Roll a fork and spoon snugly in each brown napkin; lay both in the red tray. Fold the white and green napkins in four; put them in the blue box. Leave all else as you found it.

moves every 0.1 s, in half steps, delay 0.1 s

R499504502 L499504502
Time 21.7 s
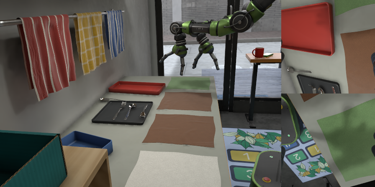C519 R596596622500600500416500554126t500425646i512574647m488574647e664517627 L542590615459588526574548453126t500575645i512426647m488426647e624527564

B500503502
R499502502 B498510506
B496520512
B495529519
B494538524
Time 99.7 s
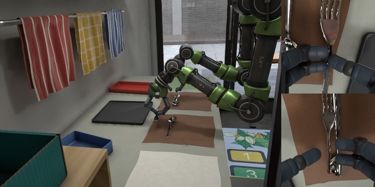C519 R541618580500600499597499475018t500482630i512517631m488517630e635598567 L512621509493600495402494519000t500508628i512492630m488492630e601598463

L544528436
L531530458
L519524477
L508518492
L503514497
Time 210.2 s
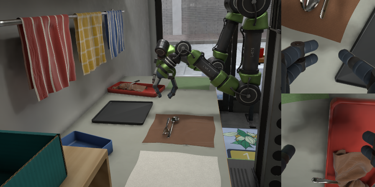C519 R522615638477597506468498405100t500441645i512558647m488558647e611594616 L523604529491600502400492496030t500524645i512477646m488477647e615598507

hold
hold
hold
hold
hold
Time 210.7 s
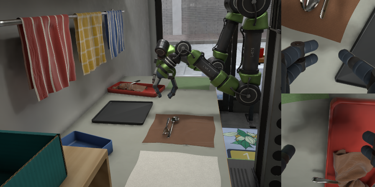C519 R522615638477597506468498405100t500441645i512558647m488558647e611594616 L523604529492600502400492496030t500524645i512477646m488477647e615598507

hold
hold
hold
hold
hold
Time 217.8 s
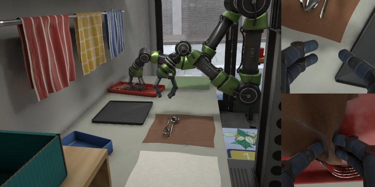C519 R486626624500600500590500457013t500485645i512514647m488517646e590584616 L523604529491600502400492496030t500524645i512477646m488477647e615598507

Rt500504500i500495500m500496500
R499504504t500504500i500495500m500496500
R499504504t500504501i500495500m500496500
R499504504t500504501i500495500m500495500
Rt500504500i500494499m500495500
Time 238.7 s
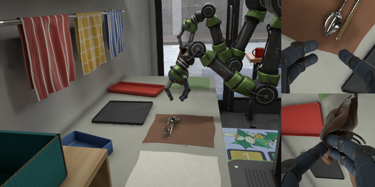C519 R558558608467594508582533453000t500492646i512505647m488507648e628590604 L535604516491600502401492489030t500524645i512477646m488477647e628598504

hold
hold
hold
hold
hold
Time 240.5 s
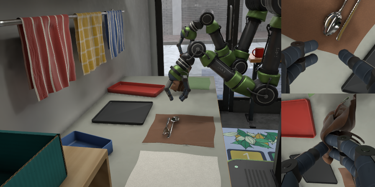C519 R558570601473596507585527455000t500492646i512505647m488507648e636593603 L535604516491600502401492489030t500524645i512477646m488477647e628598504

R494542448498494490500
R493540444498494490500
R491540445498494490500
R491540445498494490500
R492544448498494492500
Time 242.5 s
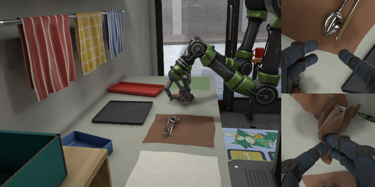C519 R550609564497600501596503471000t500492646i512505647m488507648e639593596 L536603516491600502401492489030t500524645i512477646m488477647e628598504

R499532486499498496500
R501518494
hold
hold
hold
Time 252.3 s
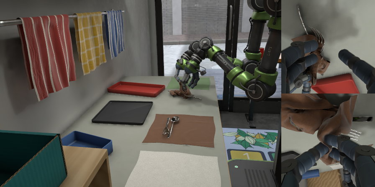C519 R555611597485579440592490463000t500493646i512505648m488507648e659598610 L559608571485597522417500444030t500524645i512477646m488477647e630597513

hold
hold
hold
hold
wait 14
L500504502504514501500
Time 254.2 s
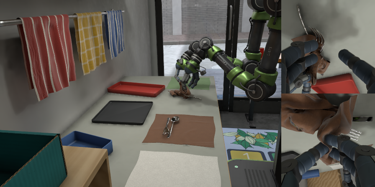C519 R555611597485579440592490463000t500493646i512505648m488507648e659598610 L559608571485597522417500444030t500524645i512477646m488477647e630597513

L499506502509530502500
L496506501513540503500
L496508501515544503500
L497508503515544503500
L497508503515544505500
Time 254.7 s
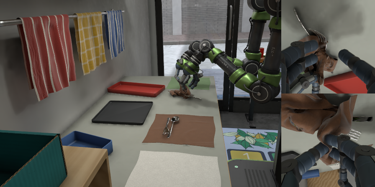C519 R555611597485579440592490463000t500493646i512505648m488507648e659598610 L558609571490595531407502463030t500524645i512477646m488477647e632598509

L497506503515544505500
L496508501515544505500
L496508501515544503500
L497508503515544503500
L497508503517544502500
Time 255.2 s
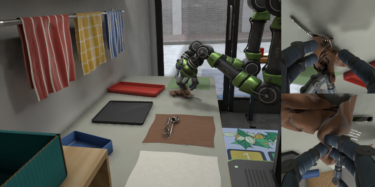C519 R555611597485579440592490463000t500493646i512505648m488507648e659598610 L558611571500591542400503495030t500524645i512477646m488477647e636598504

L495508503517544504500
L495508503517544504500
L495508503515544505500
L495506503515544503500
L495506503515546503500
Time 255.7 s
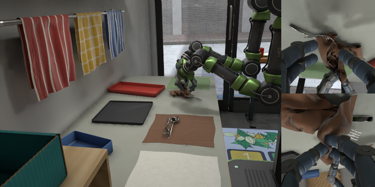C519 R555611597485579440592490463000t500493646i512505648m488507648e659598610 L557612572514585550404499527030t500524645i512477646m488477647e636598503

L495506503515544503500
L497504505513534503500
L499502504509520502500
hold
L503500503500504500500
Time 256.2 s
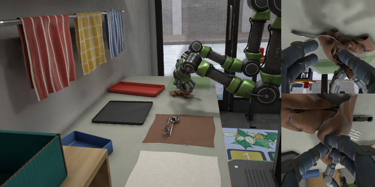C519 R555611597485579440592490463000t500493646i512505648m488507648e659598610 L556613573525581553413495550030t500524645i512477646m488477647e632598505

L503500503
hold
hold
hold
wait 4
L502502501494488493500
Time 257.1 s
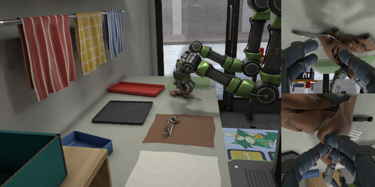C519 R555611597485579440592490463000t500493646i512505648m488507648e659598610 L556613573526581552414495550030t500524645i512477646m488477647e632598505

L502502501489476488500
L503502503484468483500
L501502504481466482500
L501502504479466480500
L500502502479464482500
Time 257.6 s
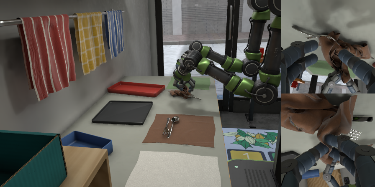C519 R555611597485579440592490463000t500493646i512505648m488507648e659598610 L556613573525583550406507535030t500524645i512477646m488477647e631598506

L502502501479464482500
L502502501479464482500
L503500503481464482500
L501502504481464480500
L501502504481464480500
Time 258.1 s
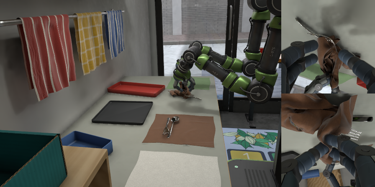C519 R555611597485579440592490463000t500493646i512505648m488507648e659598610 L556613573524587544403523507030t500524645i512477646m488477647e627597509

L501502504479466480500
L502502501479466482500
L500502502479466482500
L502502501479464482500
L501502504481464480500
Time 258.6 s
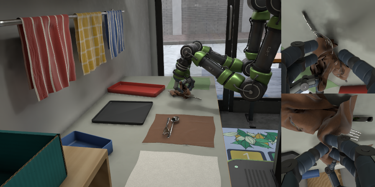C519 R555611597485579440592490463000t500493646i512505648m488507648e659598610 L556613573526589538408534482030t500524645i512477646m488477647e622596513

L501502504481464480500
L501504504481466480500
L503510505485468481500
L506516509493470479500
L509522510496470476500
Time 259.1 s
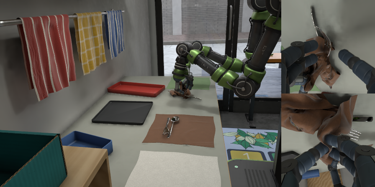C519 R555611597485579440592490463000t500493646i512505648m488507648e659598610 L556614573530589534423543453030t500524645i512477646m488477647e617594519

L509524512499472478500
L509524512500480484500
L511526512
L513526511
L513526513
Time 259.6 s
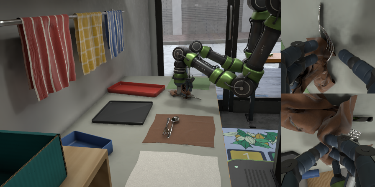C519 R555611597485579440592490463000t500493646i512505648m488507648e659598610 L557618575535586538437552442030t500524645i512477646m488477647e615593519

L511524514
L511524512
L508518508
hold
hold
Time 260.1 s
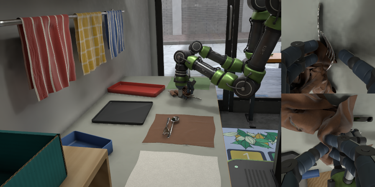C519 R555611597485579440592490463000t500493646i512505648m488507648e659598610 L560623577535585538437552442030t500524645i512477646m488477647e617594519

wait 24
Lt500499500m500501500
L501502504t500495500i500505500m500505500
hold
L499502504t500495500m500505500
L499502504t500495500i500505500m500505500
L499502506t500495500i500505500m500505500
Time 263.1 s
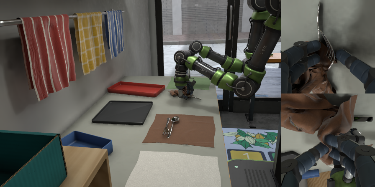C519 R555611597485579440592490463000t500493646i512505648m488507648e659598610 L559624578535585539437552442021t500520645i512481646m488482647e617594519

Lt500495500m500505500
Lt500495500i500505500m500505500
Lt500495500i500505500m500505500
L500502502t500495500i500505500m500505500
Lt500495500i500505500m500505500
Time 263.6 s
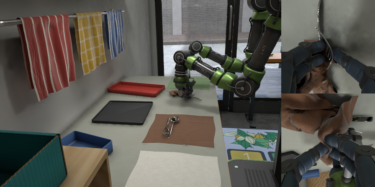C519 R555611597485579440592490463000t500493646i512505648m488507648e659598610 L559624578535585539437552442007t500513645i512488647m488488647e616594519

Lt500499500i500505500m500505500
Lt500498499i500501499m500502499
Lt500488495i500509496m500509496
Lt500478489i500516492m500516492
Lt500473485i500521490m500521489
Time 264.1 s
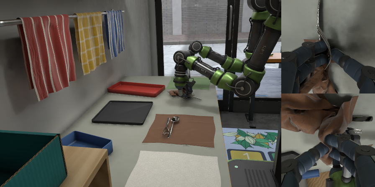C519 R555611597485579440592490463000t500493646i512505648m488507648e659598610 L559624578535585539437552442001t500510645i512491647m488492647e616594519

Lt500475485
hold
Lt500477486
hold
hold
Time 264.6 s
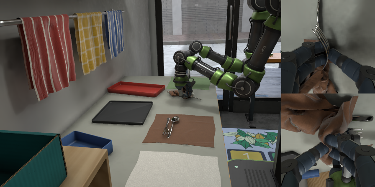C519 R555611597485579440592490463000t500493646i512505648m488507648e659598610 L559624578535585539437552442000t500507644i512491647m488492647e616594519

hold
hold
hold
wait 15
R497502505t500517491i500485493m500486493
R491504506t500522488i500482491m500482491
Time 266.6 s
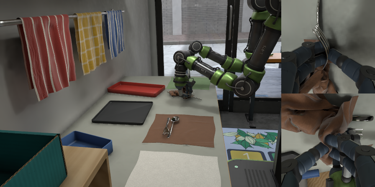C519 R555611597485579440592490463000t500493646i512505648m488507648e659598610 L559624578535585539437552442000t500507644i512491647m488492647e616594519

R485506508t500522487i500481490m500481490
R485506506
R483506506
R483506506
R483506506
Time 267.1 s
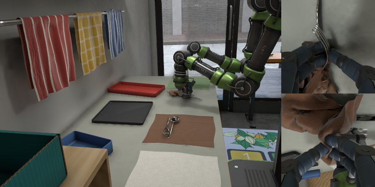C519 R552612597485579440592489463000t500493646i512504647m488507647e657598611 L559624578535585539437552442000t500507644i512491647m488492647e616594519

R485506508
R487506507
R490506509
R490504509
R490504511
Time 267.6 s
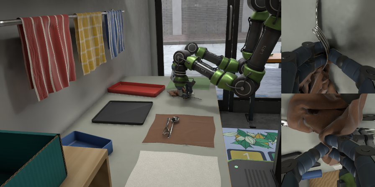C519 R549613598485579440592489463000t500493646i512504647m488507647e654597611 L559624578535585539437552442000t500507644i512491647m488492647e616594519

R492504510
R492504510
R492504508
R492504508
R492504510
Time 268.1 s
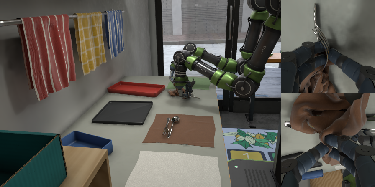C519 R547613600485579440592489463000t500493646i512504647m488507647e652597612 L559624578535585539437552442000t500507644i512491647m488492647e616594519

R492504510
R492504510
R492504510
R492504510
R492504508
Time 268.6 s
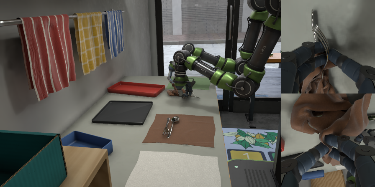C519 R545614601485579440592489463000t500493646i512504647m488507647e650597613 L559624578535585539437552442000t500507644i512491647m488492647e616594519

R494502508
R497502505
hold
hold
hold
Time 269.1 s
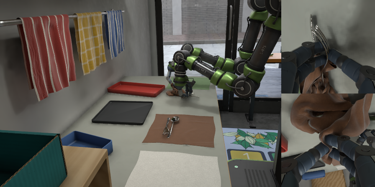C519 R543614602485579440592490463000t500493646i512504647m488507647e649597613 L559624578535585539437552442000t500507644i512491647m488492647e616594519

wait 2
L502500501
L506500499499500502500
R501502504 L509500496497500503500
L513500493495500505500
L512498491495500505500
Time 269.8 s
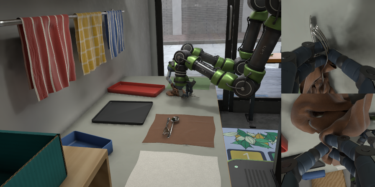C519 R543614602485579440592490463000t500493646i512504647m488507647e649597613 L559624578535586538437551442000t500507644i512491647m488492647e617594519

R501500504 L512498491495500505500
L512500491495500505500
R499502504 L512500491495500505500
L512500491495500505500
L512498491493500506500
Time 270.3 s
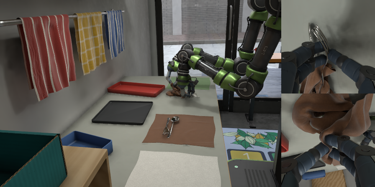C519 R543614602485579440592490463000t500493646i512504647m488507647e648596613 L562624575531588535435547440000t500507644i512491647m488492647e619595518

R501502504 L514498490493500506500
L514498490495500505500
R501502504 L514500490495500505500
R501502504 L512498491495500505500
L512500491495500505500
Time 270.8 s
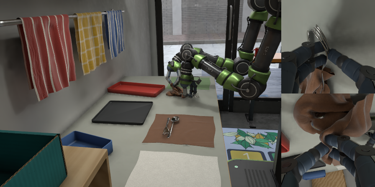C519 R543614603485579440592490463000t500493646i512504647m488507647e648596613 L564623573527591532433542438000t500507644i512491647m488492647e622596516

R501502504 L512500491495500505500
R501502504 L512500491495500505500
R499502504 L512498491495500505500
L512498491495502505500
L512498491494500508500
